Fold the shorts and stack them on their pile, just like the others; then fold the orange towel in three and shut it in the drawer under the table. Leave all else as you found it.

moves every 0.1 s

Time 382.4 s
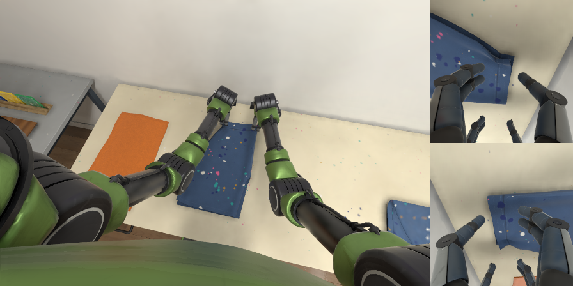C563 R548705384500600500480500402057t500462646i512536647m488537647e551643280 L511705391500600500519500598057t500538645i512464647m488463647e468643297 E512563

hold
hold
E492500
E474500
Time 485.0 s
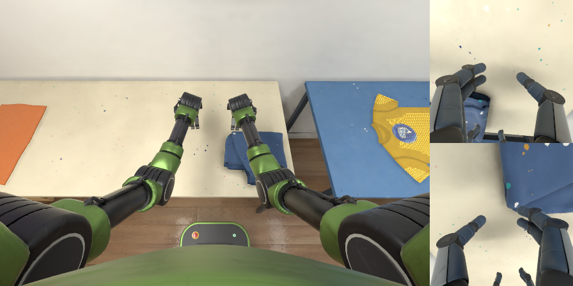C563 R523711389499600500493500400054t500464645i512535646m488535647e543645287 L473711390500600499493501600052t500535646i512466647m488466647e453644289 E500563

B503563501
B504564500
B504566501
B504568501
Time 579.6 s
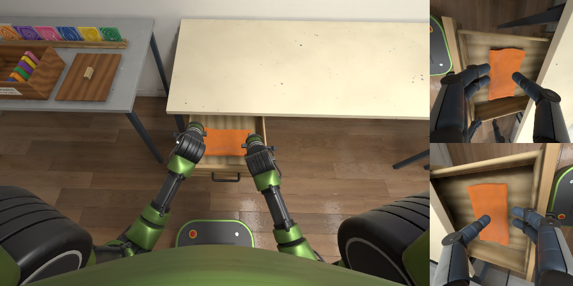C563 R535696343501595532498532405037t500472645i512526647m488526647e561652226 L480685349501595531503469595037t500527645i512473647m488474647e440654241 E500563

hold
hold
R500500495501500500500t500504500i500495500m500495500
R500500491502500500500t500505500
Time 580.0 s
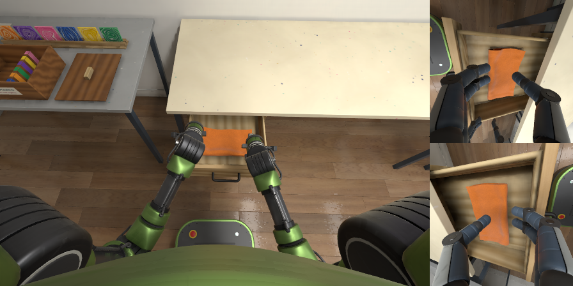C563 R535696343501594533498533406033t500474645i512524647m488524647e561652226 L480684349501595531503469595037t500527645i512473647m488474647e440654241 E500563

R500500484503500500500i500494500m500495500
R501500479504500500500t500505500i500494500m500495500
R501500474505500500500t500505500i500494500m500495500
R502501471507500500500t500505500i500494500m500495500
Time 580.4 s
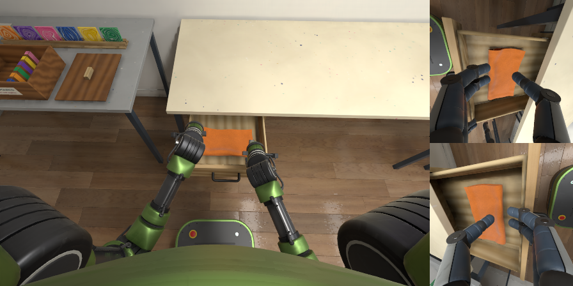C563 R536696336501593537498537407021t500480645i512517647m488518647e564649219 L480684349501595531503469595037t500527645i512473647m488474647e440654241 E500563

R502502468507500500500t500505500i500494500m500494500
R503504468507500500500t500505500i500494500m500494500
R502508468507500500500t500505500i500494500m500494500
R502511468508500500500t500505500m500495500
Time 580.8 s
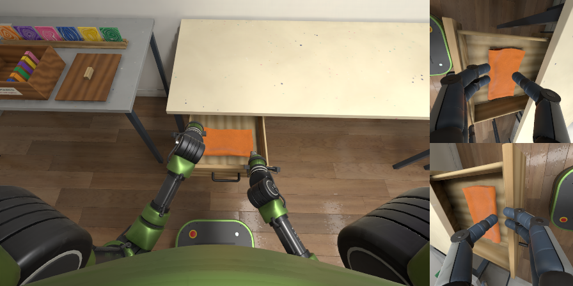C563 R537698326501589545498545411008t500486645i512511647m488512647e572644209 L480684350501595531503469595037t500527645i512473647m488474647e440654241 E500563

R502515472508500500500t500501500i500499500m500499500
R502518477508500500500t500505498i500495498m500495498
R501524484507500500500t500502500i500500499m500499500
R500529488507500500500t500504499i500497499m500496499
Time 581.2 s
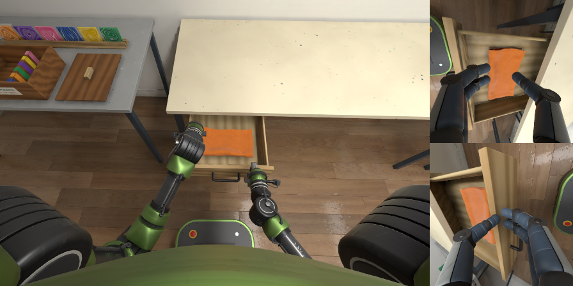C563 R537703319501586552498552415002t500490644i512508646m488509646e581640206 L480684350501595531503469595037t500527645i512473647m488474647e440654241 E500563

R499534492506500500500t500506497i500495498m500494498
R499536495506500500500t500500501i500501501m500501500
R499535499
R499531501503500500500
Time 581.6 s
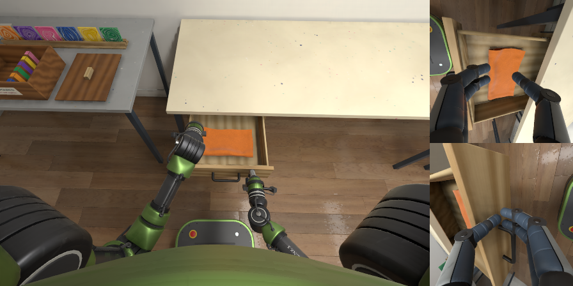C563 R537716317501582558498558418000t500490645i512508646m488508646e584641210 L480684350501595531503469595037t500527645i512473647m488474647e440654241 E500563

R499525503m500502501
R500519503i500501500
R500511502
hold
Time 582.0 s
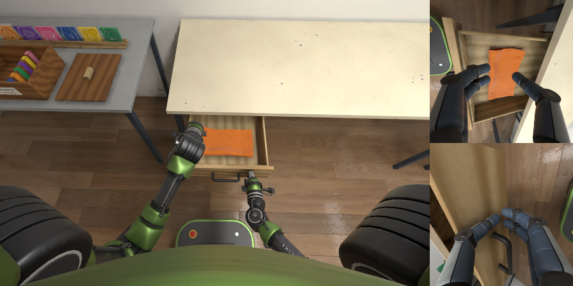C563 R537722318501581559498559419002t500490646i512509647m488510647e581643212 L480684350501595531503469595037t500527645i512473647m488474647e440654241 E500563

hold
hold
R500501503
R500501506501500500500
R500501510
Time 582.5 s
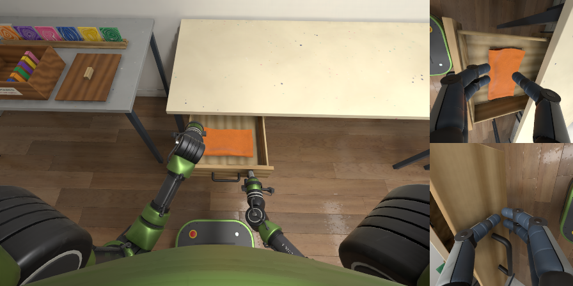C563 R537723319501581559498559419003t500490646i512509647m488510647e580643212 L480684350501595531503469595037t500527645i512473647m488474647e440654241 E500563

R500500513
R500500519501500500500
R500500525t500499500
R501500531501500499500
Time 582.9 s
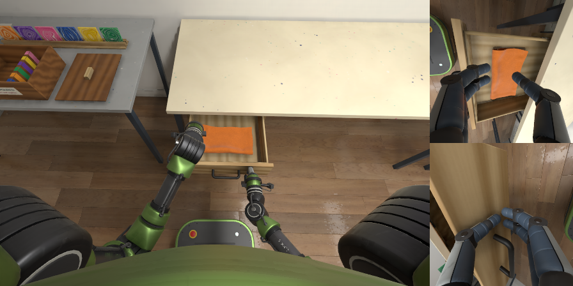C563 R537723325501580560498560420002t500491645i512509647m488510647e575645214 L480684350501595531503469595037t500527645i512473647m488474647e440654241 E500563

R501500535501500500500
R501500539502500500500t500498500
R501500542502500500500
R501500544
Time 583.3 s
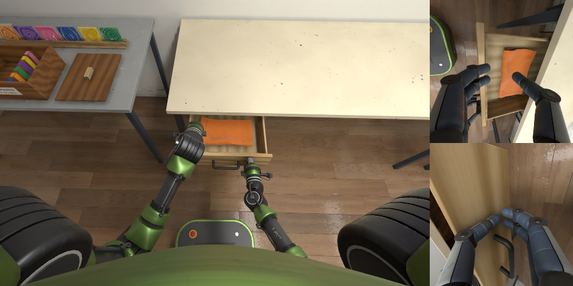C563 R538723337501579562498562421001t500491645i512509647m488510647e566649219 L480684350501595531503469595037t500527645i512473647m488474647e440654241 E500563

R501499544502500500500t500497501
R501499544502500500500
R501499544502500500500t500496501
R501499544502500500500
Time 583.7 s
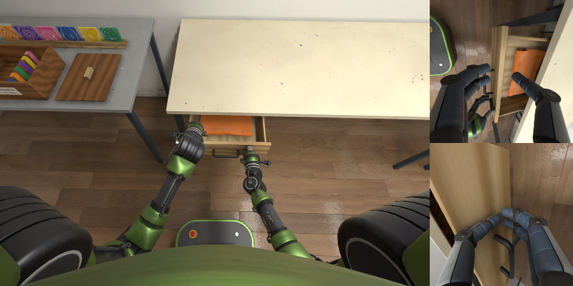C563 R538723352501577563498563423001t500491645i512509647m488510647e560652229 L480684350501595531503469595037t500527645i512473647m488474647e440654241 E500563

R501499544502500499500t500496502
R501499543502500499500t500495502
R501499543502500500500
R501499541502500500500
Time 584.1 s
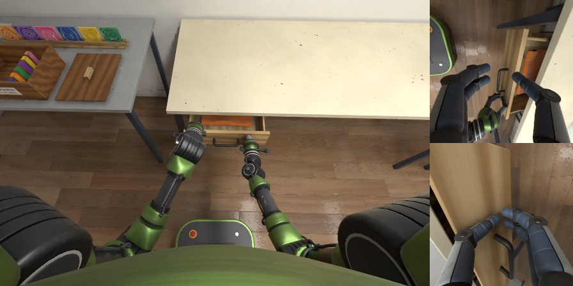C563 R538723367501576565498565424002t500491645i512509647m488510647e555654242 L480684349501595531503469595037t500527645i512473647m488474647e440654241 E500563

R501499539502500500500t500495502
R501499536502500500500
R501499532502500500500
R501499528
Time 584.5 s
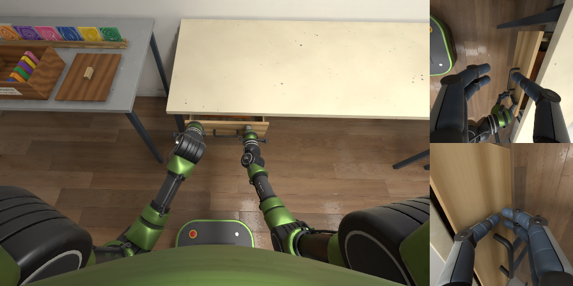C563 R539723378501575566498566425003t500490645i512509647m488510647e553654253 L480684349501595531503469595037t500527645i512473647m488474647e440654241 E500563

R501499524
R501499520501500500500
R501499516
R500499513
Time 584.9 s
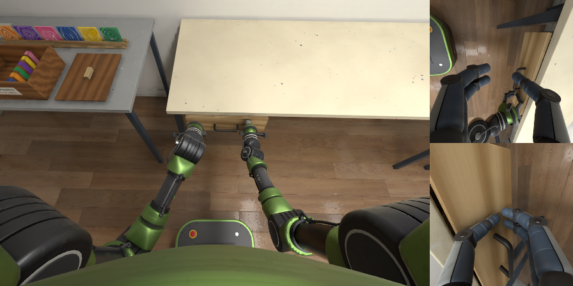C563 R539723386501574567498567426003t500489646i512509647m488510647e552653261 L480684349501595531503469595037t500527645i512473647m488474647e440654240 E500563

R500499510501500500500
R500499508
R500500506
R500500504
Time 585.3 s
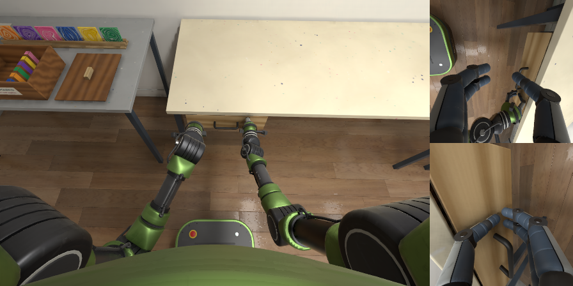C563 R539723390501573568498568427003t500489646i512509647m488510647e551653264 L480684349501595531503469595037t500527645i512473647m488474647e440654240 E500563

R500499504
hold
hold
R500500501
